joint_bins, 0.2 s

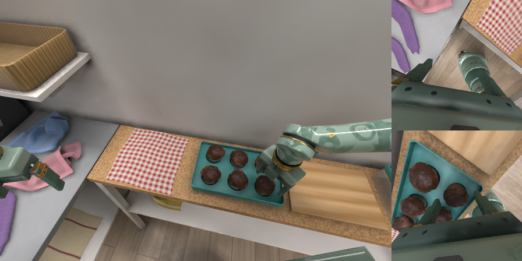R joints 82 61 -115 121 -137 75 -68, 341 -281 73, 1 0 -100, -91 -41 -1, 80. L joints -29 126 12 130 114 -60 68, 342 330 225, 0 0 -100, 0 -100 0, 110. Torso joints 390. Base. Head -8 50. Camera 125 -11 622, 64 -9 -77, -15 -99 0

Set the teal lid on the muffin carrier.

143 154 129 146 134 141 115 92 128 128 128 128 128 128 128 255 128 128 128 128 128 128
